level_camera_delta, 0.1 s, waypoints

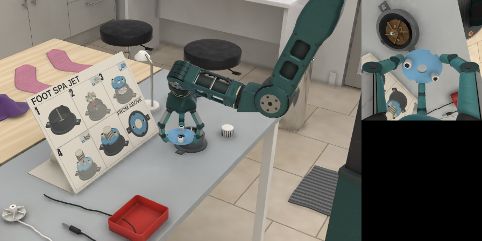R 14 806 1331, 1 100 0, -3 0 -100, 86, tips 0 -51 153, 45 26 152, -45 26 152. Base. Camera 899, 1 50 87, 100 -2 0

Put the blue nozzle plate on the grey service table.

R490507474500482501486t500505499i494496500m508495499 B500500500
